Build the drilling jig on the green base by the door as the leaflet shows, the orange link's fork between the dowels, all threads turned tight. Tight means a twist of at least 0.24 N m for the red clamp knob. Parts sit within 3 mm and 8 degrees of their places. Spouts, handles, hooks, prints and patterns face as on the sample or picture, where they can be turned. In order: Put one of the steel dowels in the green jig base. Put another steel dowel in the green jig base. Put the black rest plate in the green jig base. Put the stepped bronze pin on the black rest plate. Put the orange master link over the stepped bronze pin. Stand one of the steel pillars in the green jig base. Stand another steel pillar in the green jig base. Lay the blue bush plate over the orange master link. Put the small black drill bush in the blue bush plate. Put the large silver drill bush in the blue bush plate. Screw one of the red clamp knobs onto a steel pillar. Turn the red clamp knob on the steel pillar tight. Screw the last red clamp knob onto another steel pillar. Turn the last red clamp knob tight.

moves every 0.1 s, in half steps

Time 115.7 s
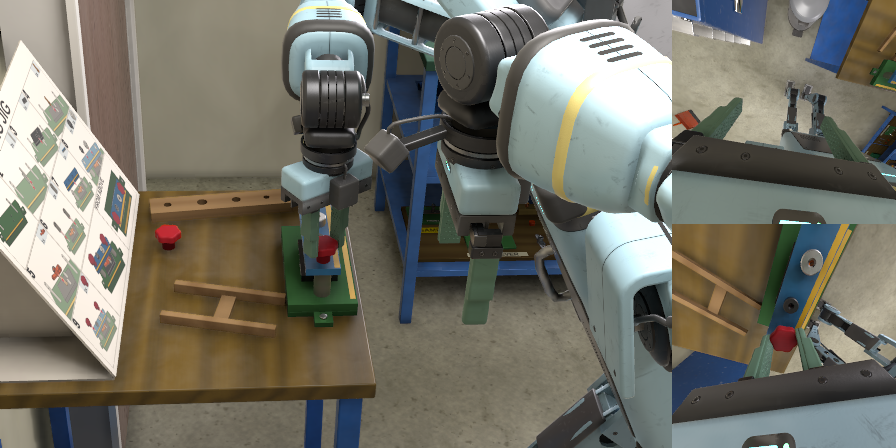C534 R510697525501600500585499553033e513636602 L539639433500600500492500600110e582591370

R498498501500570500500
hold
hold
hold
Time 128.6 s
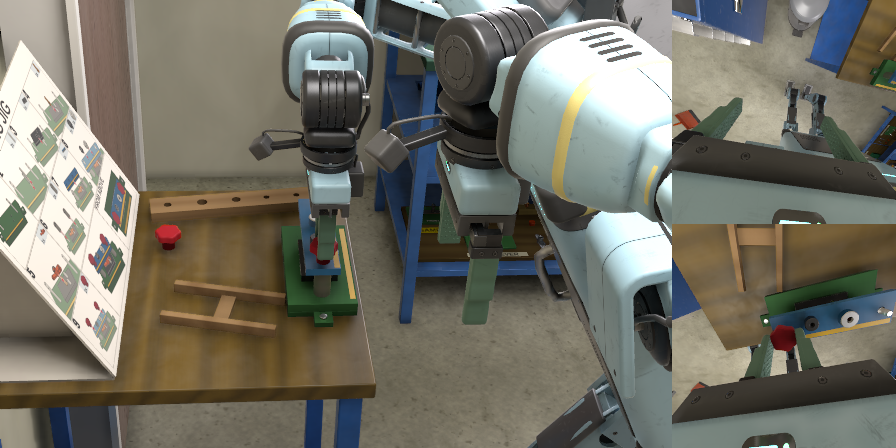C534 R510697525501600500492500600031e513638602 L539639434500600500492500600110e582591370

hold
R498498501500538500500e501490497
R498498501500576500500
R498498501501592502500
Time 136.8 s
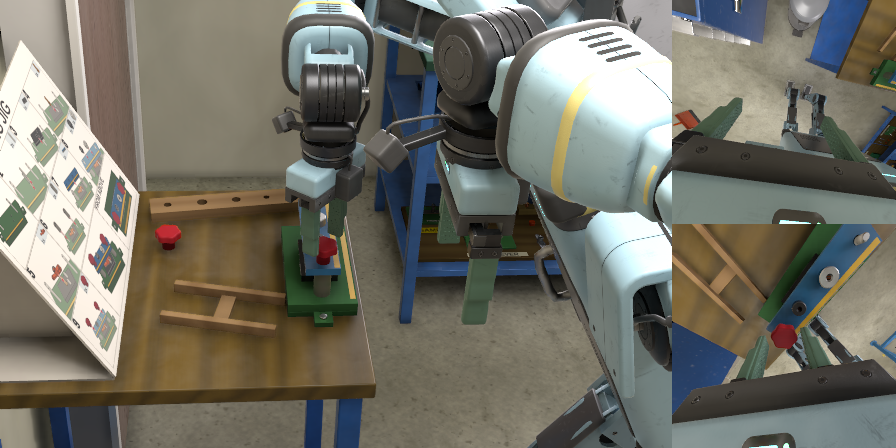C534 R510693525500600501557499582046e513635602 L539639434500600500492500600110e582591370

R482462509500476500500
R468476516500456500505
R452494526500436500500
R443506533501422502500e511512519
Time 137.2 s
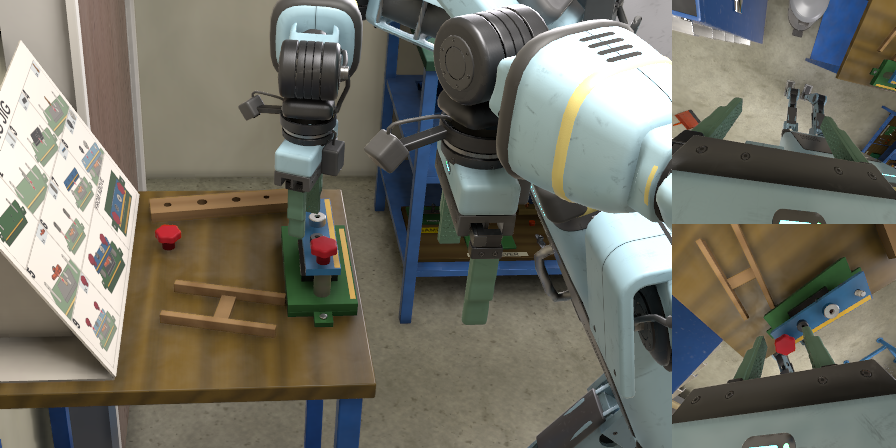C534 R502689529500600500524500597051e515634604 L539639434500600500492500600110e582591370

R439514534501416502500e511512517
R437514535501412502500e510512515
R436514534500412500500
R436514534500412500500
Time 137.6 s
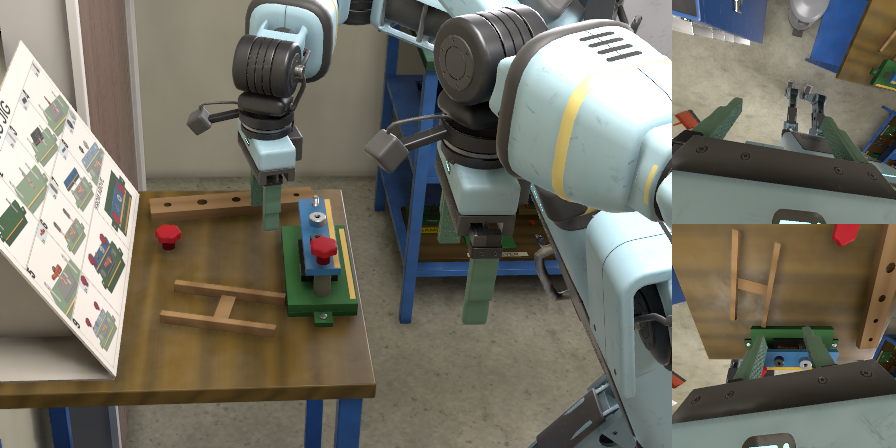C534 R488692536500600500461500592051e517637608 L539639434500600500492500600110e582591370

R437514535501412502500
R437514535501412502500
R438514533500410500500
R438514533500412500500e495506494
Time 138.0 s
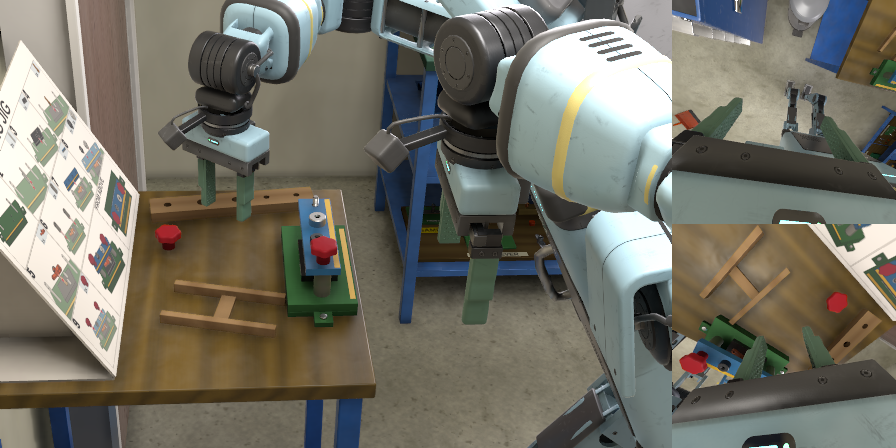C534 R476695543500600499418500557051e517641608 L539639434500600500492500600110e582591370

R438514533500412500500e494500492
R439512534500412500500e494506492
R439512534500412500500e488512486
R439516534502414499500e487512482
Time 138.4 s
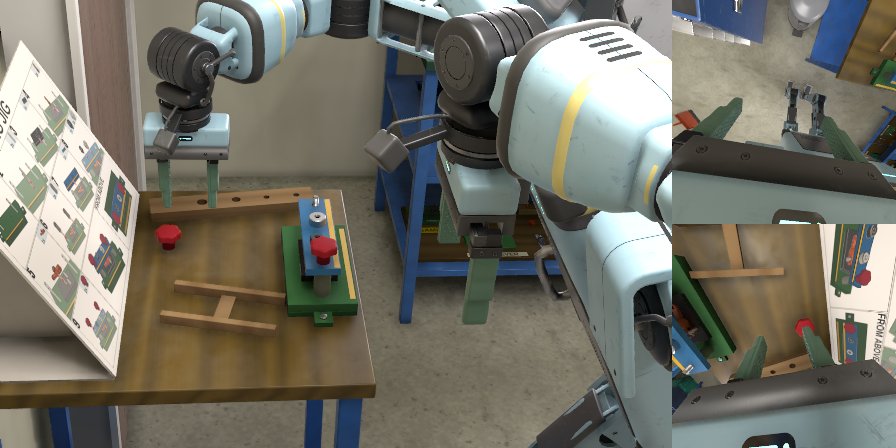C534 R462698551501600499401501488051e516642606 L539639434500600500492500600110e582591370

R447520528501426502500e487506482
R461526521501444502500e492510488
R476534514500464500500
R487538506500480500500
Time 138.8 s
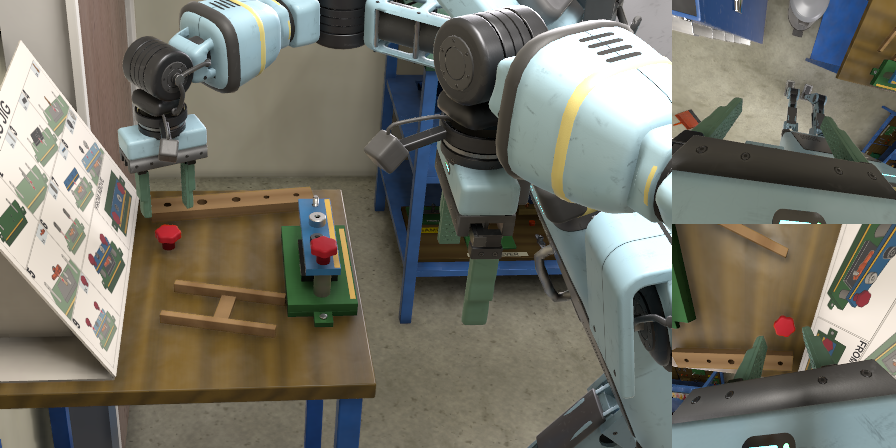C534 R454704555501600499412501453051e514645603 L539639434500600500492500600110e582591370

R495524503500492500500
R498512501
hold
R500500500501500502500
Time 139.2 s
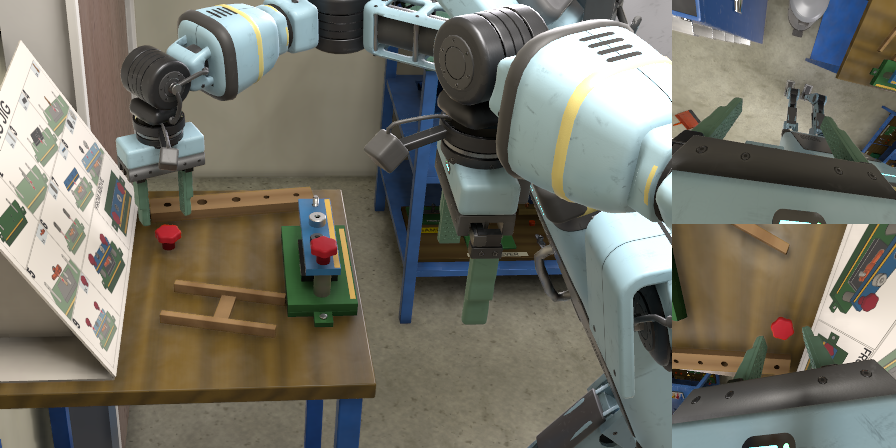C534 R453707555501600499412501452051e513646603 L539639434500600500492500600110e582591370

hold
hold
hold
R503514501
R505530502
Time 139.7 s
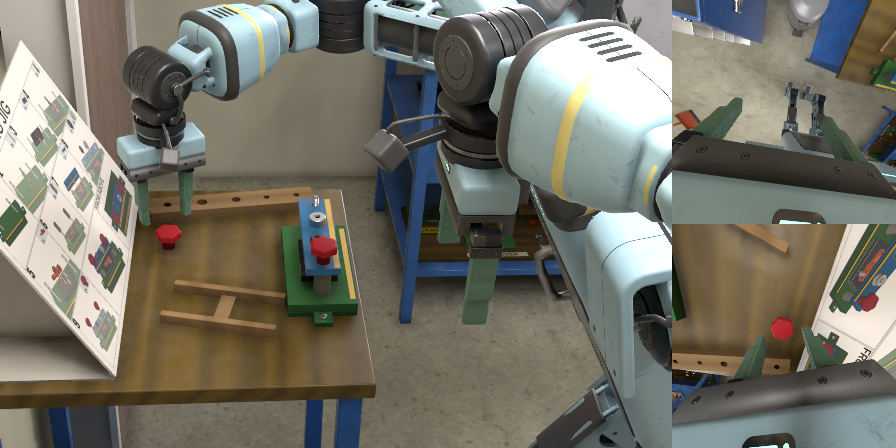C534 R453707555501600500413500452051e513647603 L539639434500600500492500600110e582591370

R503536501
R500530500
R500520500
R500512500
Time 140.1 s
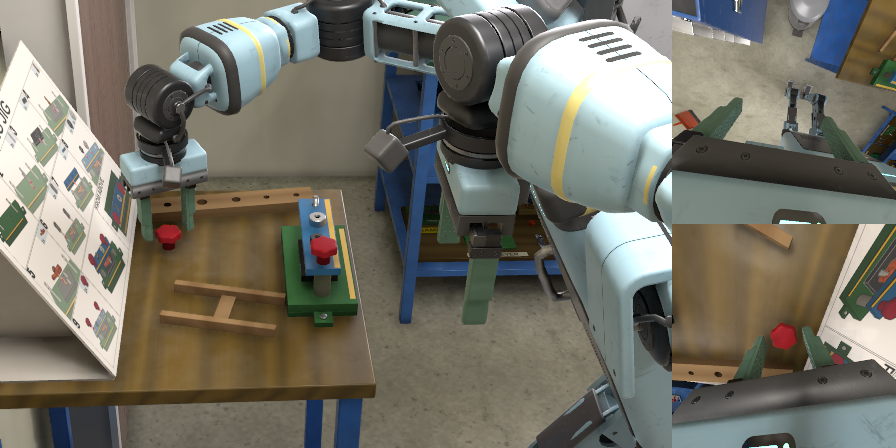C534 R454714555501600500412501452051e514650603 L539639434500600500492500600110e582591370

hold
hold
R500500500500498500460
R500500500500498500460
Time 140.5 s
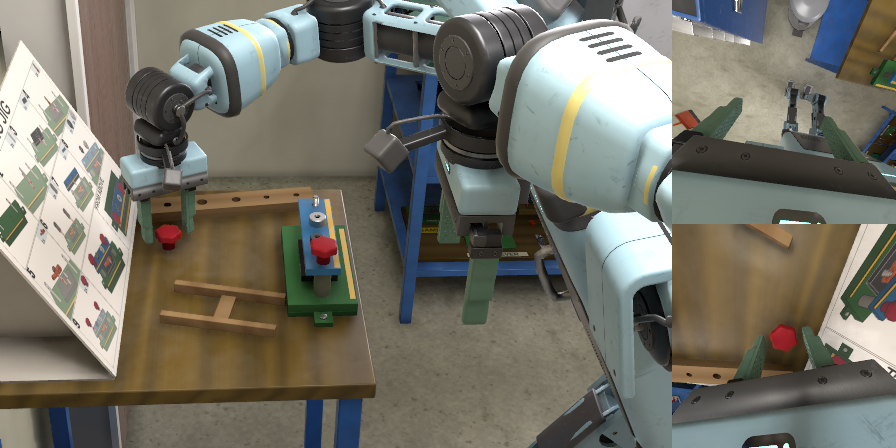C534 R454714555501600500413500451048e514650603 L539639434500600500492500600110e582591370

R500500500500500500460
R500500500500502500466
hold
hold
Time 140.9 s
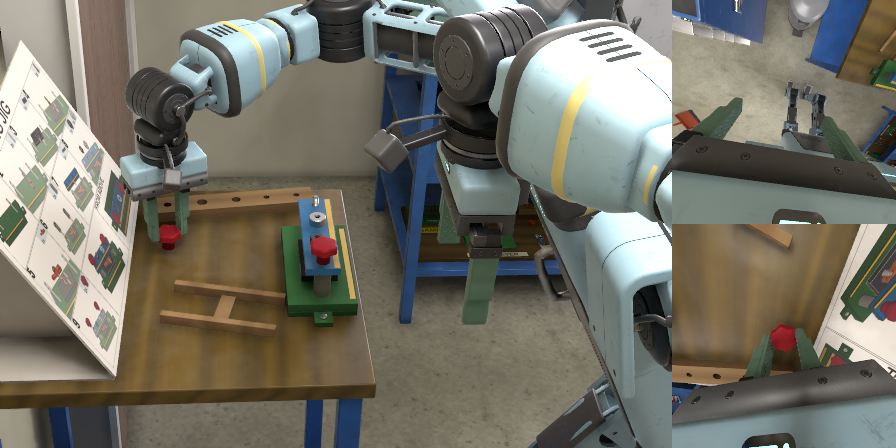C534 R454715555501600500413500452031e514650603 L539639434500600500492500600110e582591370

R507482501500492500500
R518466500500482500500
R537460502500462500500
R555466504500442500500
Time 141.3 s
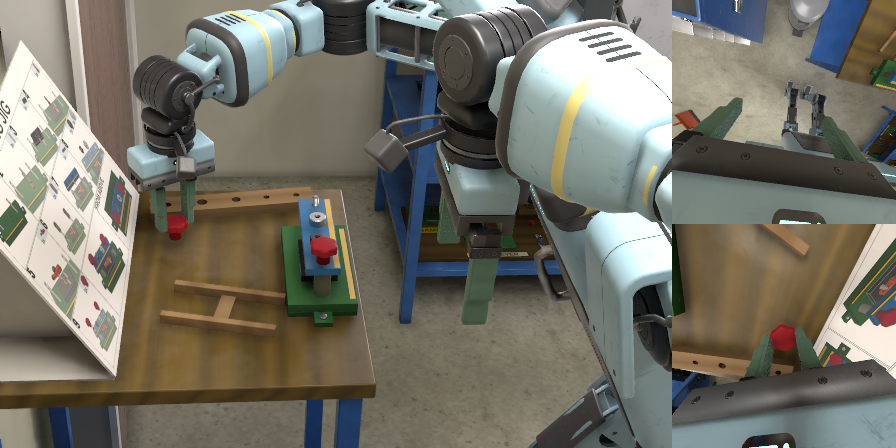C534 R458709555500600500421500439031e516648606 L539639434500600500492500600110e582591370

R565470506500434500500
R567472505500432500500
R567470505499430498500e530482534
R566470503501430497500
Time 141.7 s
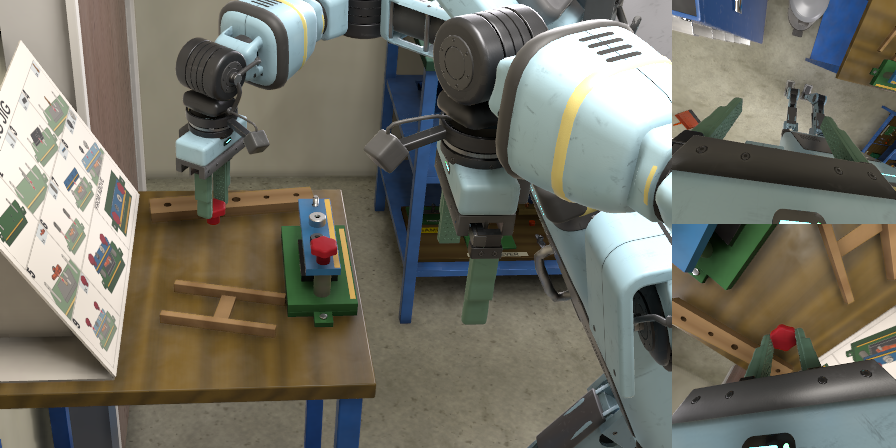C534 R472703557500600500460500408031e523645615 L539639434500600500492500600110e582591370

R566470503501430497500
R567470505500432500500
R567470505500432500500
R567470505499430498500
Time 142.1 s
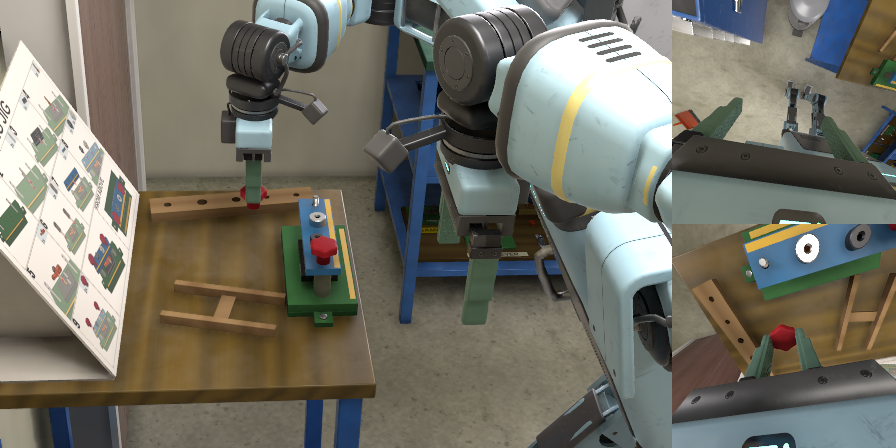C534 R487696558499600500511500401031e530642622 L539639434500600500492500600110e582591370

R567470505501430497500
R566470503499432498500e531488523
R564474504499434498500e529488519
R558478505500438500500e529490519
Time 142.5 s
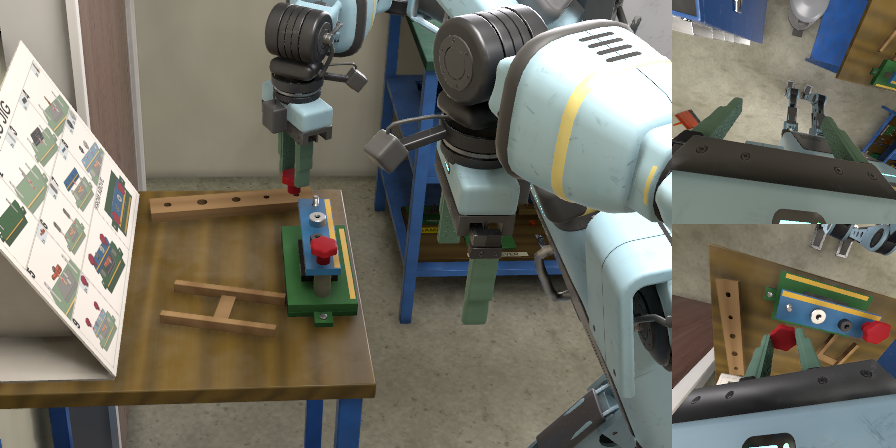C534 R499691559500600500553500415031e537640627 L539639434500600500492500600110e582591370

R542496504502456499500
R525510501501474497500
R512516501499488498500
R503508501
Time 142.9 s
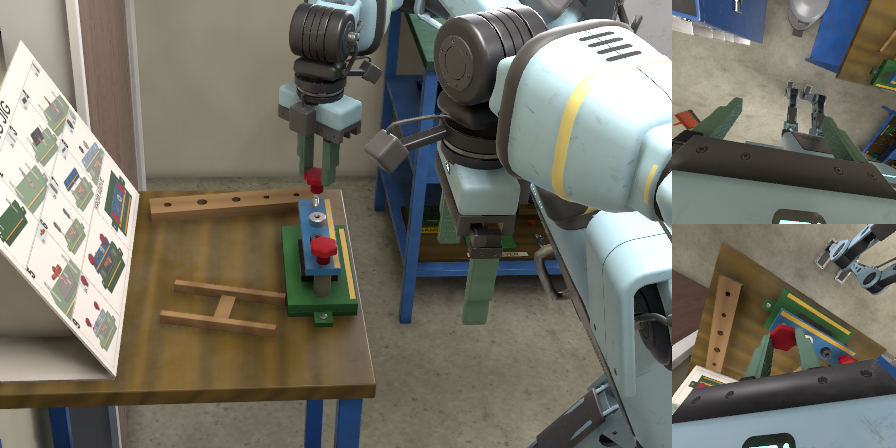C534 R507691559501600500576499434031e540641629 L539639434500600500492500600110e582591370

R500504500500500500500
hold
hold
hold
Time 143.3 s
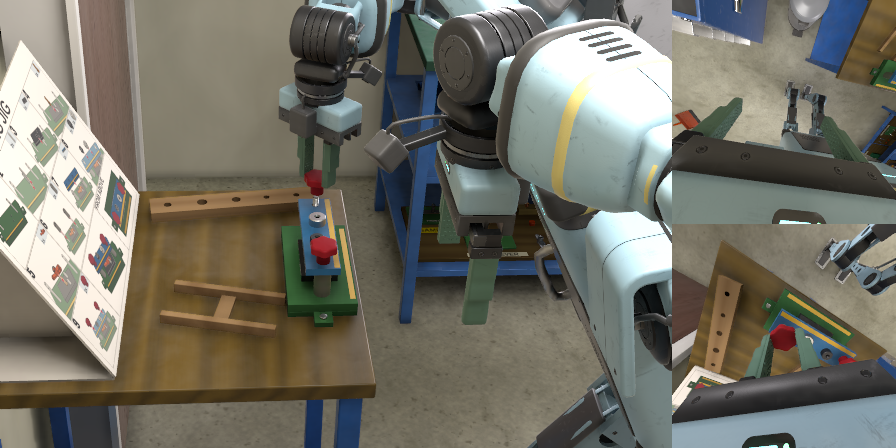C534 R507691559501600500576499435031e540641629 L539639434500600500492500600110e582591370

hold
R498498501
hold
R497502499
R497506499
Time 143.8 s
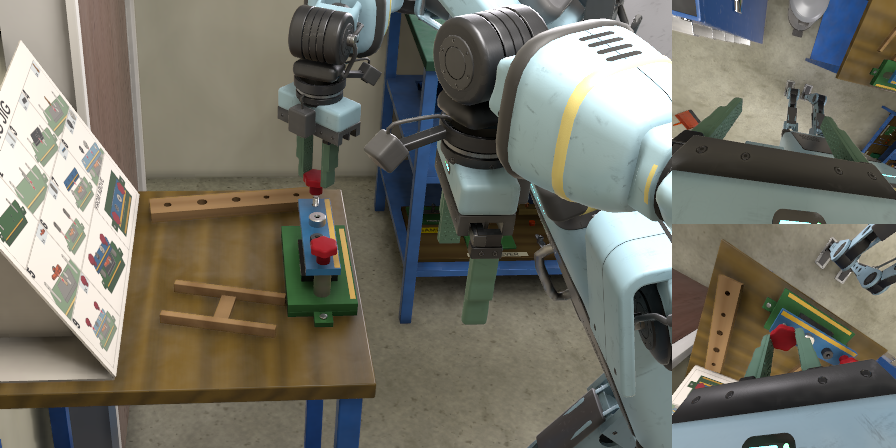C534 R507691559501600500576499434031e540641629 L539639434500600500492500600110e582591370

R500508500
R500510500
R500512500
R500514500
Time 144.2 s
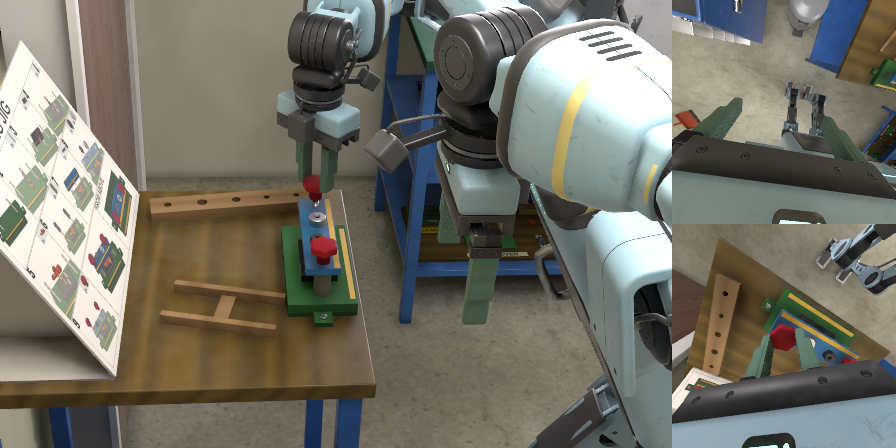C534 R507694559501600500576499434031e540642629 L539639434500600500492500600110e582591370

R500516500
R500514500
R500508500
hold
hold
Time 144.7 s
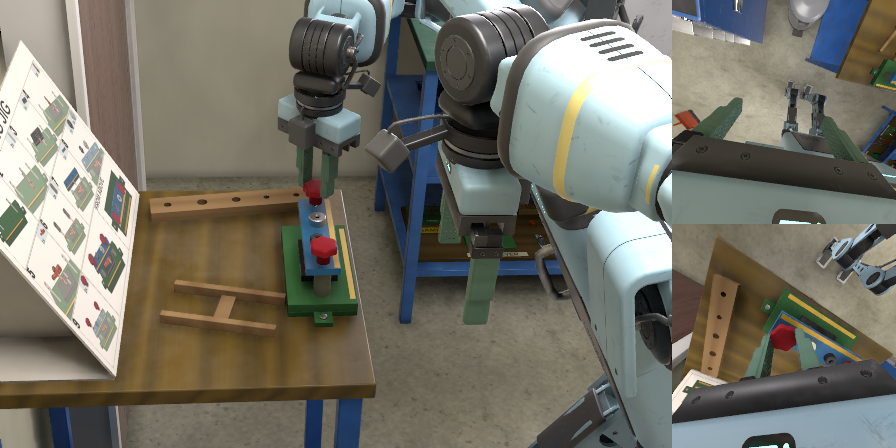C534 R507695559501600500576500434031e540643629 L539639434500600500492500600110e582591370

R498506501500542500500
R498506501500586500500
R498506501500604500500e500498500
R498506501500606500500
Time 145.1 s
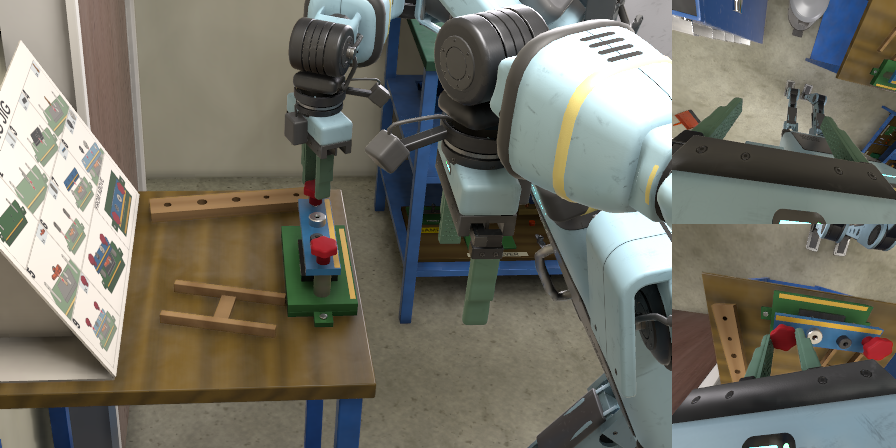C534 R507695559501600500536500407031e540643629 L539639433500600500492500600110e582591370

R498506501500606500500
R498506501500608500500
R498506501500608500500e500498500
R498506501500608500500
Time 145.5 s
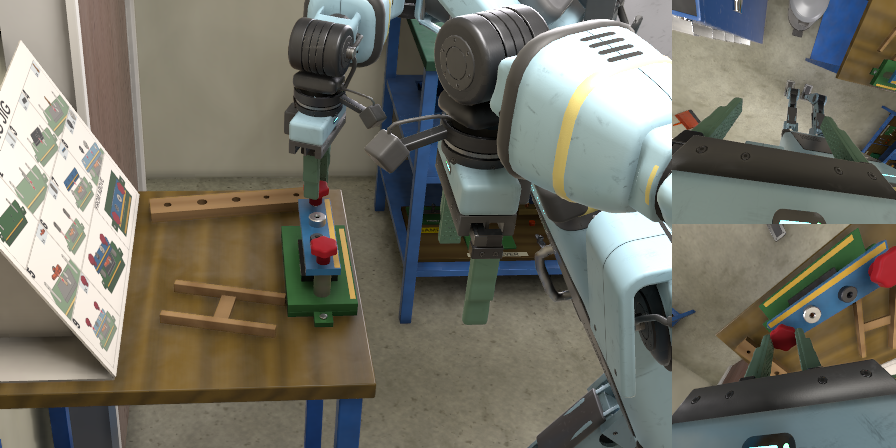C534 R507695559501600500460500408031e539642629 L539639434500600500492500600110e582591370

R498506501500606500500
R498506501500606500500e499500498
R498506501500606500500
R498506501500606500500
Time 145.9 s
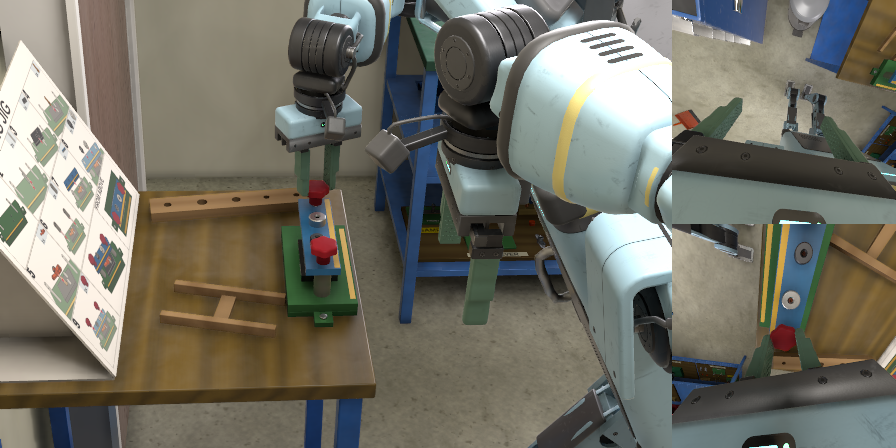C534 R507695559501600500407501463031e540642629 L539639433500600500492500600110e582592370

R498506501500606500500e503496501
R498506501500608500500
R498506501500608500500
R498506501500606500500
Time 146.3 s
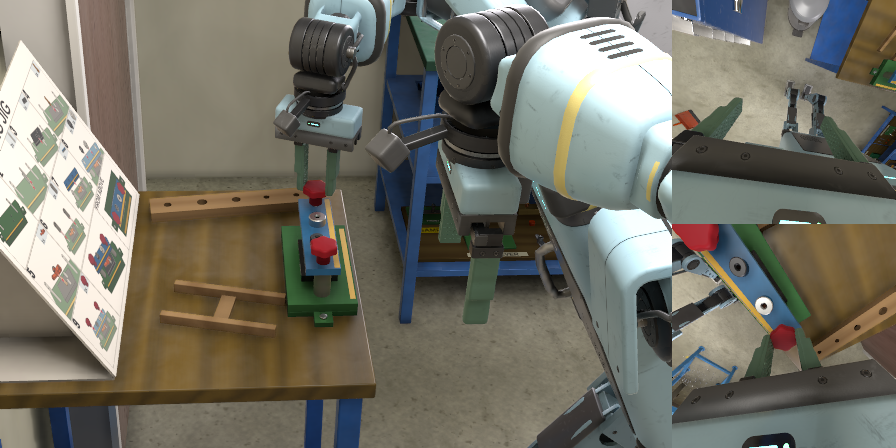C534 R507696559501600500408501539031e540642629 L539639434500600500492500600110e582590370

R498506501500606500500e500498500
R498506501502606499500
R498506501502606499500
R498506501500606500500
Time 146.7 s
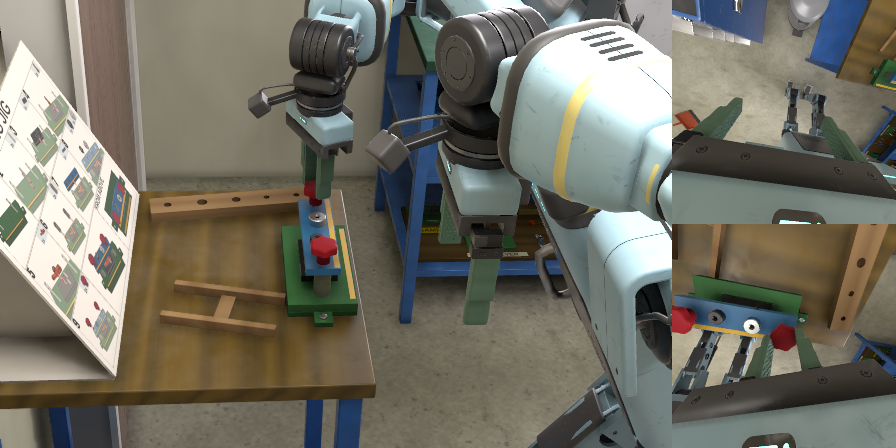C534 R507696559501600500453500588031e540642629 L539639433500600500492500600110e582591370

R498506501500606500500e500496500
R498506501500606500500
R498504501500606500500
R498504501500606500500
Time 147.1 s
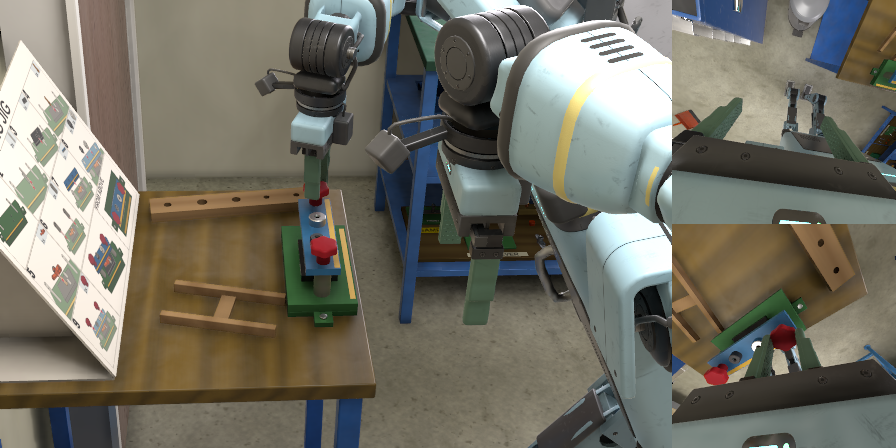C534 R507696559501600500537500593031e540642629 L539639433500600500492500600110e582591370

R498504501500606500500e499496498
R498504501500604500500
R498504501500606500500
R498504501500600500500
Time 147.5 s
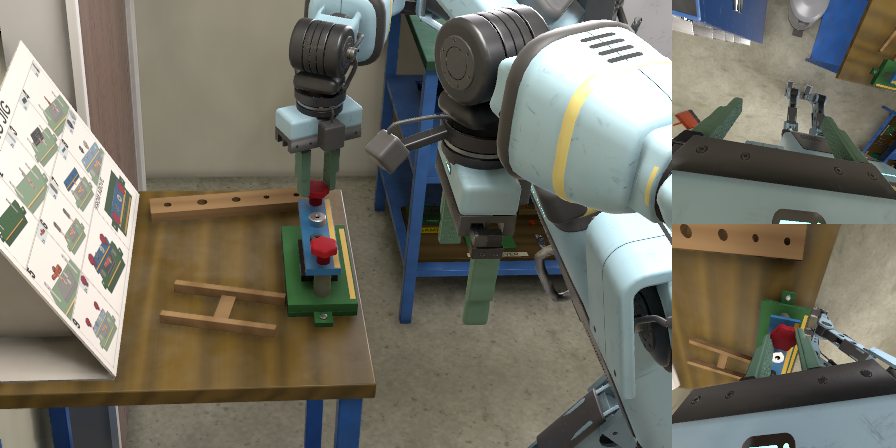C534 R507696559500600500591500541031e540641629 L539639433500600500492500600110e582591370

R498504501500564500500
hold
hold
hold
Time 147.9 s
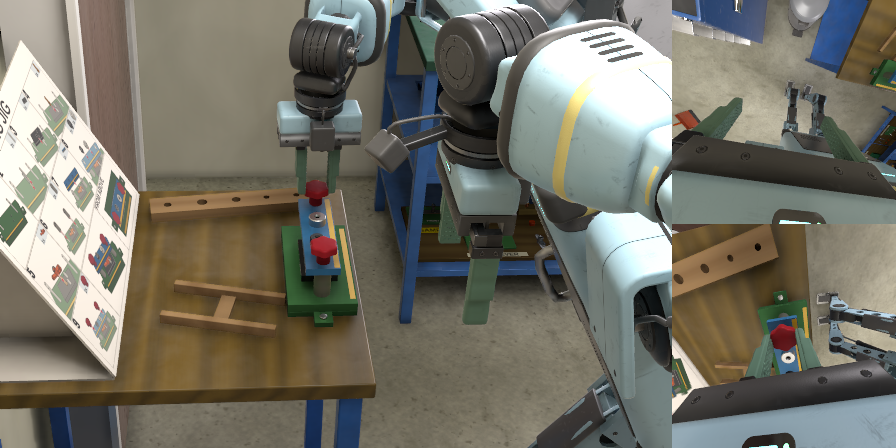C534 R507696559500600500599500514031e540642629 L539639433500600500492500600110e582591370

R498504501502500499515
hold
R498504501500500500500
hold
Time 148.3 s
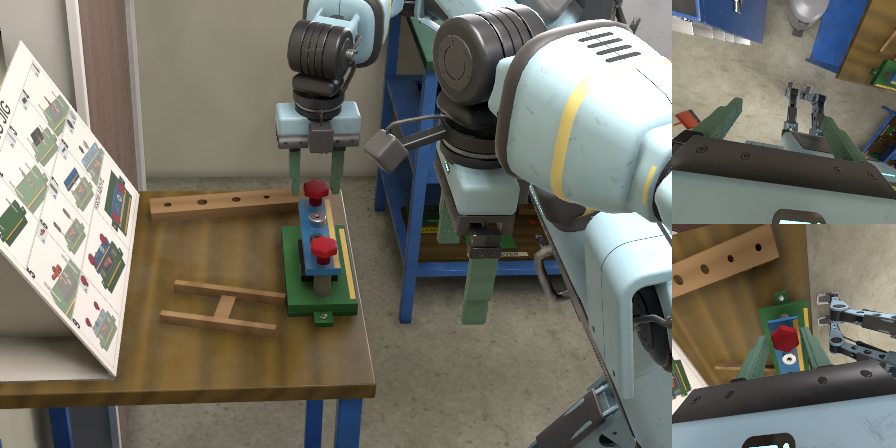C534 R507696559501600500599499513046e540642629 L539639434500600500492500600110e582591370

R501500502500476500500
R500500500500432500500e499494498
R500500500500402500500
R500500500500392500500
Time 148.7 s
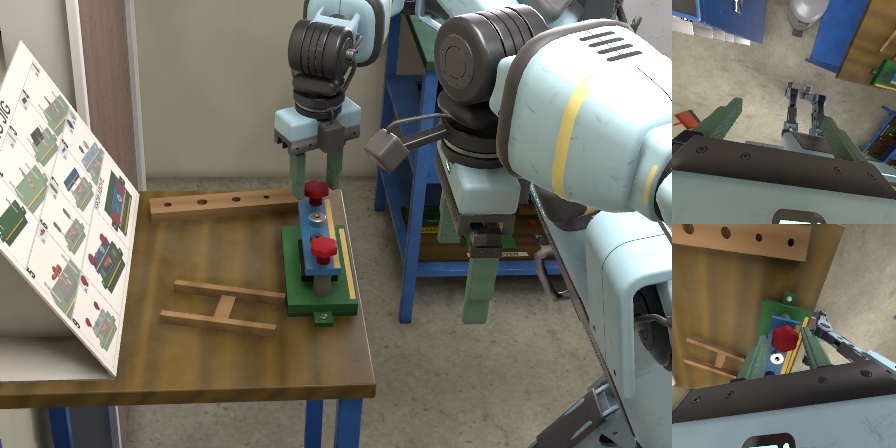C534 R507696559501600500579500561046e540641629 L539639434500600500492500600110e582591370

R500500500500392500500
R500500500500392500500e500498500
R500500500500392500500
R500500500500390500500
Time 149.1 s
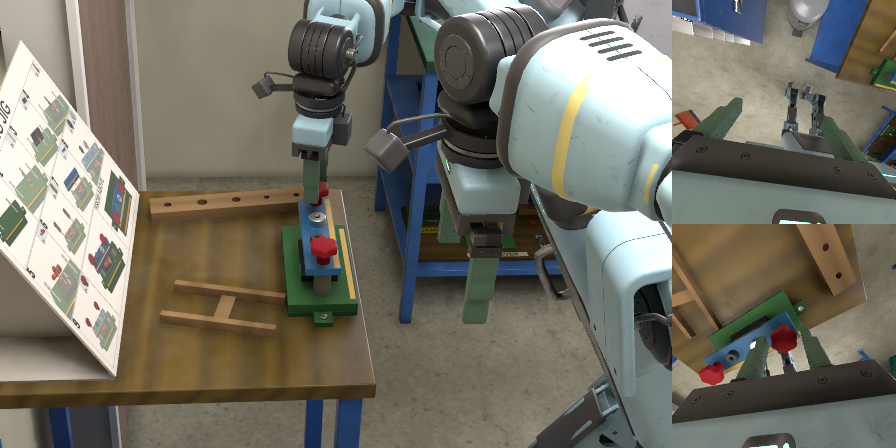C534 R507696559501600500511500599046e540641629 L539639434500600500492500600110e582591370

R500500500500390500500
R500500500500390500500e501500502
R500500500500392500500
R500500500500392500500
